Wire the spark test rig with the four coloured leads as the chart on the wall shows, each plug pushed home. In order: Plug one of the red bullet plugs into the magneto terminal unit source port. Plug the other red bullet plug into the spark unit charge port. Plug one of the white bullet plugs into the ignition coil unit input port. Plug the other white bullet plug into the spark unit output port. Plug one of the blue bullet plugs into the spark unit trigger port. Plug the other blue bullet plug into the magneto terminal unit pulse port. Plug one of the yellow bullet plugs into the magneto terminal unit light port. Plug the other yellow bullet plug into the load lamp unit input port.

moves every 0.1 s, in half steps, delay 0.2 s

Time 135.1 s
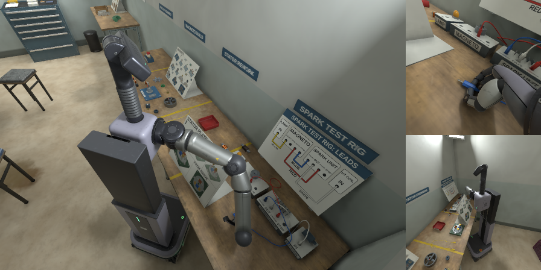C547 R548748341469588535574500567002t515528590i515548591m505537556r492534550e534658358

R499490506489476499500
R503482512486456497500
R507474521481440498500m500501499r500501499
R512468530481430498500
R517462539480426495500
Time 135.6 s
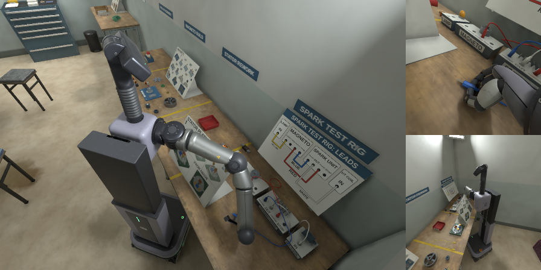C547 R548746341466590527566503575002t515528590i515548592m505537554r492534548e536657361

R519454547484422492500t501508496i502492495m500500499r500501499
R524446552488422488500t501506497i501493496
R528436556493422483500t501507497
R533428556500424478500r500501500
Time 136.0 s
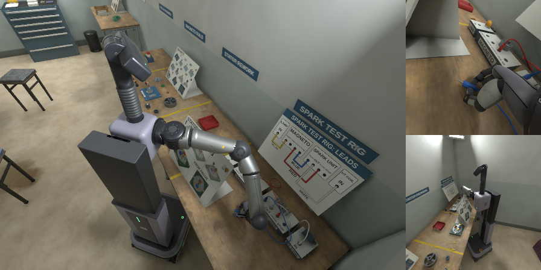C547 R551741346463593501529511595002t515528590i516548591m505538553r492535548e541653375

R534418554508428470500e495450584
R536414551517434461500t501508497i502492496e491448569
R537414547524440454500t501510496i502491495e490448548
R537420542532446449500t501511495i502489494e490452531
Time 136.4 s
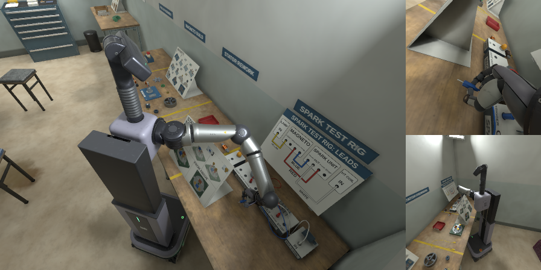C547 R557729354478596485485512598002t515528590i515548591m505537552r492536547e542647394

R539434543537454447500t502513494i502488493e491460514
R540448542543462443500t502514493i502487492e495466493
R538468541546468442500t502515492i502486491
R538486541547472440500
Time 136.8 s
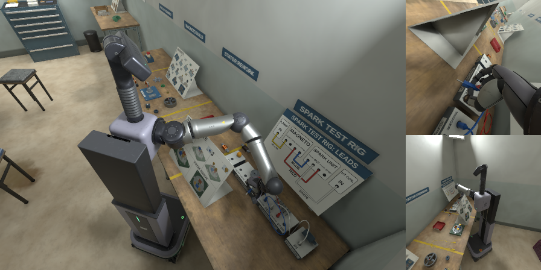C547 R565715362511599499456506590002t514528590i516547591m505537552r492536547e541638401

R534508539548478439500t502513494i503488493
R531526537549482439500t501508496i501492496
R523538531548488441500t501506497i501494497
R515542523544492446500
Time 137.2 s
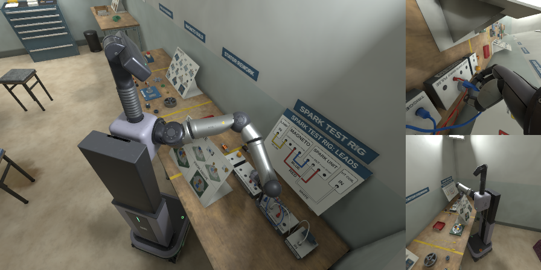C547 R573712370542586529442502581002t515528590i516547591m505537552r492536547e541635396

R508538515538496454500t501508496i501493496
R502532510532500462500t501507497i501494497
R497522505522500473500
R496512503512502484500
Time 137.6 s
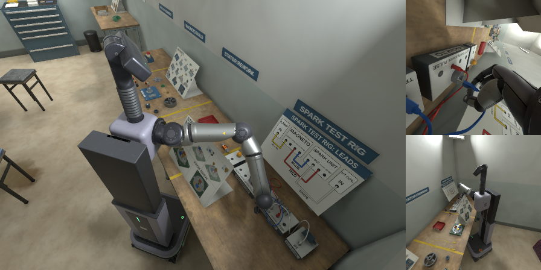C547 R578718375564557551437500578002t515527590i515547591m505537552r492536547e542641385

hold
hold
R499498502
hold
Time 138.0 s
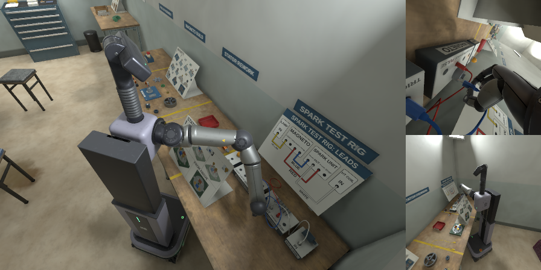C547 R578720376571543556438501578003t515527590i515548591m505537552r492536547e541645379

hold
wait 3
R499512502504500502500
R500526500507500503500
R500532500507500503500
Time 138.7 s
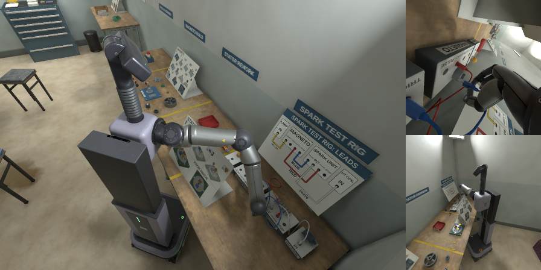C547 R578720376571543556438500578003t515527590i515548591m505537552r492536547e541645379

R498528499
R499518502502500501500
hold
hold
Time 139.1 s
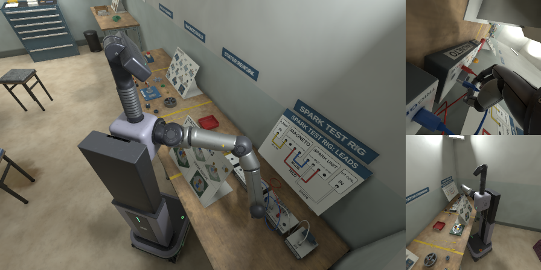C547 R578725376570542558438496578003t515527590i515548591m505537552r492536547e541648375

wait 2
R498498499
hold
R498502499
R499506502
R499508502503500499500
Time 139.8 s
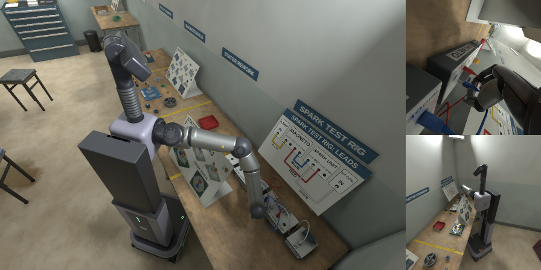C547 R578726376570542558438496578003t515527590i515548591m505537552r492536547e541649374

R499508502
R497508501500500500500
R497506501
R499506502
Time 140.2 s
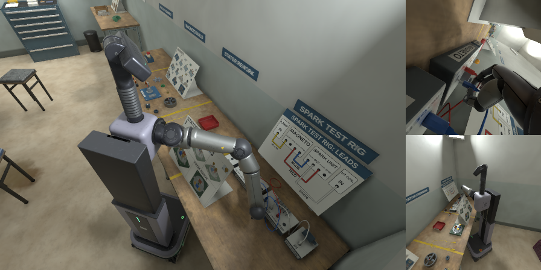C547 R579728376570541558438495578003t515527590i515548591m505537552r492536547e540651372

R499506502
R499508502
R499508502t501508497i502492496
R499510502t502510496i502491495
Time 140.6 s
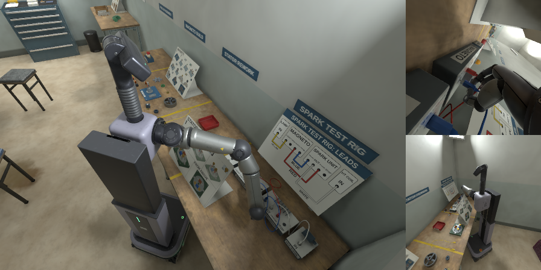C547 R578729376570542558438496578003t515527590i515548592m505537552r492536547e540651372

R499508502t502512495i502489494
Rt502513494i502488492
Rt502514493i502486491
hold
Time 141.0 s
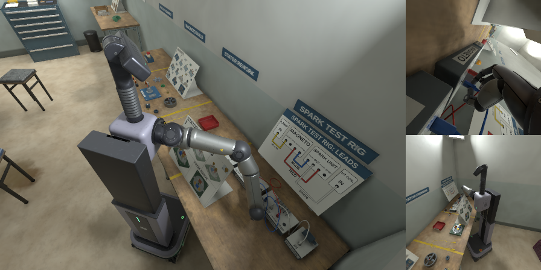C547 R578730376570542558438496578002t514528590i516548592m505537552r492536547e540652371

hold
Rt501507497i501492496
R497500501t501500500i500499500
R497498501501500498500t500498500i500501500
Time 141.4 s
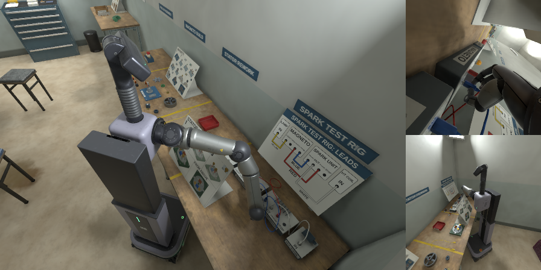C547 R578730376570542558438496578001t514528589i516548591m505537552r492536547e540652371

Rt500497500i500502500
R500496500500500500500t500497500i500503500
R500492500
R500484500t501500500
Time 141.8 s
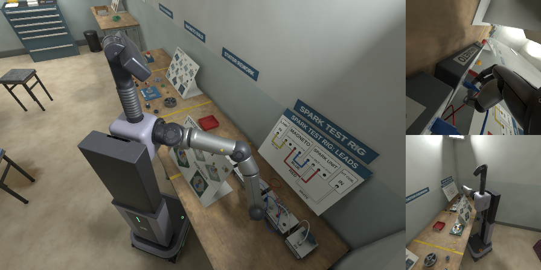C547 R578730376570541558438496578005t513526590i515549592m505537552r492536547e540652371

R499480502i500503499m500499503r500499503
R499480502m500499506r500499504
R498484504i499502500m500499506r500499504
R499490502t500500501m500500505r500499504
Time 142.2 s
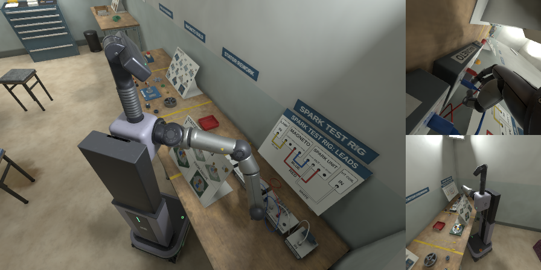C547 R578728375570542558438496578008t514524590i515552592m505537553r492536548e540651372

Rm500500504r500499504
hold
Rm500500502
Rr500500501
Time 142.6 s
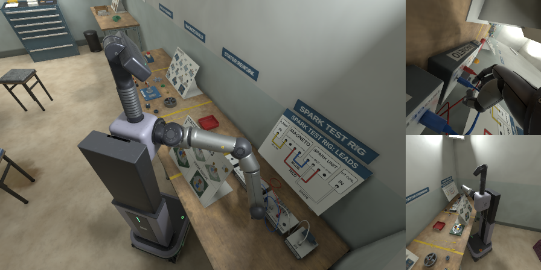C547 R579726375570542558438496578008t514525590i515554592m505536560r492534553e540650374

Rt500504500i500496500
Rt500505500i500495500
hold
Ri500496500
Ri500497500
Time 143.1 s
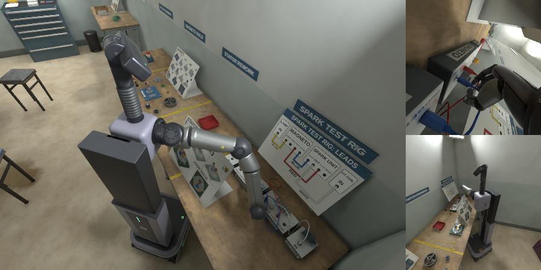C547 R579726375570542558438495578003t514528591i515551592m505536562r492534555e540650374

Rt500502500
Rt500500499i500498499
Rt501506496i501493496m500501499r500500499
Rt500502499i500498499m500501500r500499500
Rt501505498i501495498m500500499r500500498
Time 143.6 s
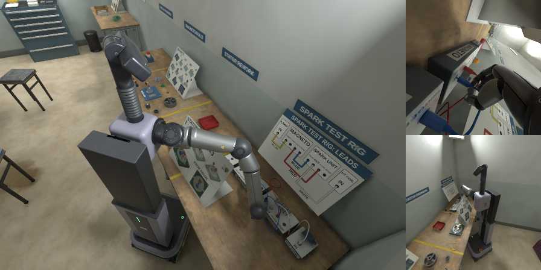C547 R579726375570542558438495578000t514530591i515548592m505536562r492534555e540650374

Rt501508496i501493496m500500497r500500497
R497500501t501507496i501493496
R497504501t501506497i501494497m500500497r500500498
R497508501t501505498i501495498m500500497r500500498
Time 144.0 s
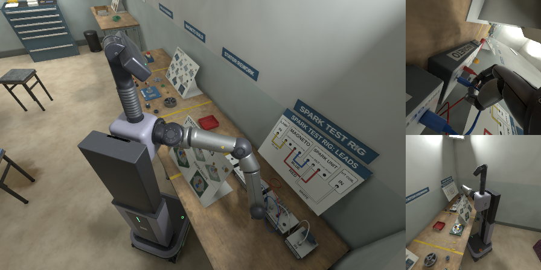C547 R579726375570542558438495578000t515532590i516546591m505536560r492534553e540650374

R497512501i501496498r500500498
R499516502t501504499i501496498m500500497r500500498
R500520500t501503499r500500498
R500520500i500496498m500500498r500501498
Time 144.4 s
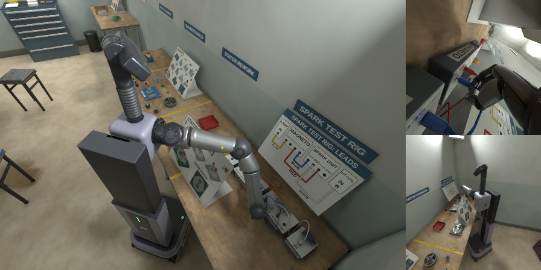C547 R578727376570541558438495578000t514532589i516546591m505537556r492534551e540650373

R500520500m500501499
Ri501496498
R498512499r500501500
Ri501495498
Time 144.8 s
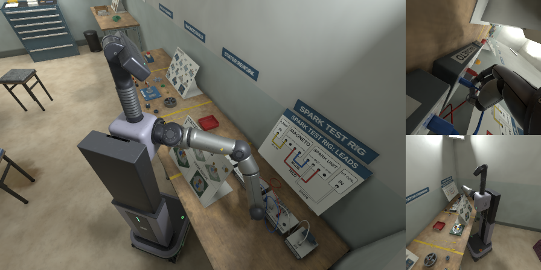C547 R579729376570541558438495578000t512532589i516547591m506537554r492535548e540652372

Rt504504499m500500499r499501499
hold
R498510499
R498506499t503501500i500499499m500500502r500499501
R498502499t503494502i499505500m500499506r501499504
R498500499t503490502i499510500r501498508
